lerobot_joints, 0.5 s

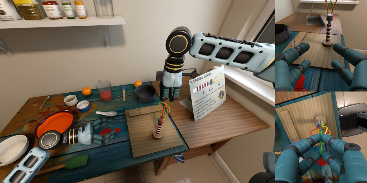R joints 124 54 -103 111 114 -98 -110, 413 -208 1089, -1 -2 -100, -97 23 1, 0, tips 19 -7 132, 19 8 132, -19 6 132, -19 -8 131. L joints 6 43 -23 116 105 -53 25, 415 48 937, 15 -96 -26, -99 -15 0, 40, tips 18 28 131, 19 -28 131, -19 -28 131, -19 28 131. Torso joints 679. Base. Camera 136 -19 1389, 74 -17 -65, -22 -97 0
{"right_j1.pos": 123.9, "right_j2.pos": 53.7, "right_j3.pos": -103.0, "right_j4.pos": 111.3, "right_j5.pos": 113.7, "right_j6.pos": -97.9, "right_j7.pos": -109.8, "right_grip.pos": 0, "right_thumb_x.pos": 18.5, "right_thumb_y.pos": -6.8, "right_thumb_z.pos": 132.0, "right_index_x.pos": 18.6, "right_index_y.pos": 7.6, "right_index_z.pos": 131.8, "right_middle_x.pos": -18.6, "right_middle_y.pos": 6.5, "right_middle_z.pos": 131.6, "right_ring_x.pos": -18.6, "right_ring_y.pos": -8.1, "right_ring_z.pos": 130.6, "left_j1.pos": 6.4, "left_j2.pos": 42.5, "left_j3.pos": -23.0, "left_j4.pos": 115.8, "left_j5.pos": 104.9, "left_j6.pos": -52.9, "left_j7.pos": 25.1, "left_grip.pos": 36, "left_thumb_x.pos": 18.2, "left_thumb_y.pos": 27.9, "left_thumb_z.pos": 130.6, "left_index_x.pos": 18.6, "left_index_y.pos": -28.2, "left_index_z.pos": 131.1, "left_middle_x.pos": -18.6, "left_middle_y.pos": -28.1, "left_middle_z.pos": 130.6, "left_ring_x.pos": -18.6, "left_ring_y.pos": 28.2, "left_ring_z.pos": 130.7, "t1.pos": 678.9, "forward.pos": 0.0, "left.pos": 0.0, "turn_left.pos": 0.0}

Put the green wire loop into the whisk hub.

{"right_j1.pos": 122.0, "right_j2.pos": 54.2, "right_j3.pos": -103.9, "right_j4.pos": 112.9, "right_j5.pos": 111.5, "right_j6.pos": -96.2, "right_j7.pos": -109.8, "right_grip.pos": 0, "right_thumb_x.pos": 18.5, "right_thumb_y.pos": -2.4, "right_thumb_z.pos": 130.1, "right_index_x.pos": 18.6, "right_index_y.pos": 1.0, "right_index_z.pos": 129.5, "right_middle_x.pos": -18.6, "right_middle_y.pos": 0.7, "right_middle_z.pos": 129.5, "right_ring_x.pos": -18.6, "right_ring_y.pos": -2.6, "right_ring_z.pos": 128.1, "left_j1.pos": 6.4, "left_j2.pos": 42.5, "left_j3.pos": -23.0, "left_j4.pos": 115.7, "left_j5.pos": 104.9, "left_j6.pos": -52.9, "left_j7.pos": 25.1, "left_grip.pos": 36, "left_thumb_x.pos": 18.0, "left_thumb_y.pos": 28.1, "left_thumb_z.pos": 130.5, "left_index_x.pos": 18.6, "left_index_y.pos": -28.1, "left_index_z.pos": 131.1, "left_middle_x.pos": -18.6, "left_middle_y.pos": -27.8, "left_middle_z.pos": 130.6, "left_ring_x.pos": -18.6, "left_ring_y.pos": 28.0, "left_ring_z.pos": 130.7, "t1.pos": 678.9, "forward.pos": 0.0, "left.pos": -0.1, "turn_left.pos": 0.0}
